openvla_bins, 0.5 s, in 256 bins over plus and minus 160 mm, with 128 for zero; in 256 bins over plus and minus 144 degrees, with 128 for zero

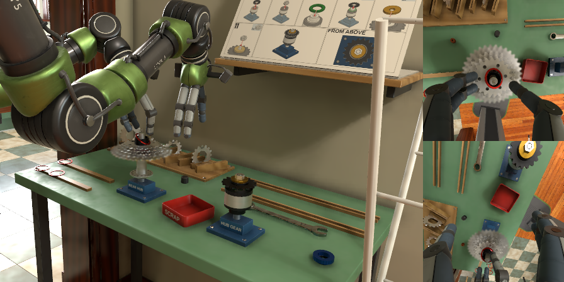R -42 -41 963, -5 96 28, -27 26 -93, 126, tips 0 -75 146, 12 74 147, -12 74 147. L -173 -35 1033, 12 92 38, 70 19 -69, 54, tips 0 36 145, 12 -35 146, -12 -35 147. Base. Camera 435, 5 -96 -28

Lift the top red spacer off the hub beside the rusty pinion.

128 128 128 128 128 128 255 128 128 128 128 128 128 128 128 128 127 135 130 132 150 132 108 128 128 128 128 128 128 128 128 128 128 128 128
